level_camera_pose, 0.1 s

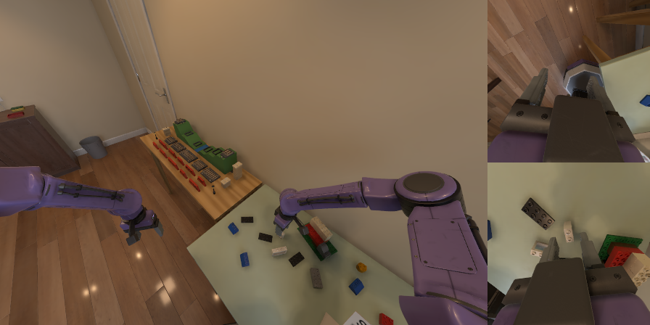R 171 700 359, 0 100 0, 73 0 68, 41. L -369 629 301, 0 100 0, 98 0 20, 73. Base. Camera 770, 0 65 76, 100 0 0
R543675340500600500573500568041 L408657325500600500598500520073 B500500500

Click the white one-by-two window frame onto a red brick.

R543676340500600500573500568041
